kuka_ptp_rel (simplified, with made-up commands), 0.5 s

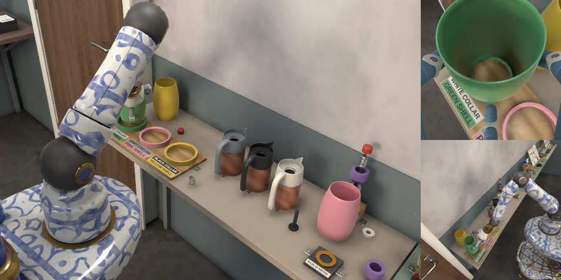R joints 0 45 38 113 15 -16 75, 549 351 127, 49 55 -68, 40 -83 -38, 103, tips 0 -61 146, 53 32 146, -48 28 147. Torso joints 497. Base. Camera -305 -615 853, 67 48 -57, 61 -79 5

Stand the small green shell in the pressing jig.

PTP_REL {A1 -1.03, A2 0.35, A3 -1.06, A4 -0.29, A5 -2.69, A6 -0.12, A7 2.75}
GRIP(80.4)
SET_thumb({thumb_x 0.0, thumb_y 9.0, thumb_z -0.1})
SET_index({index_x -9.6, index_y -6.8, index_z -0.6})
SET_middle({middle_x 10.8, middle_y -6.3, middle_z 0.0})
SET_torso({t1 0.8})
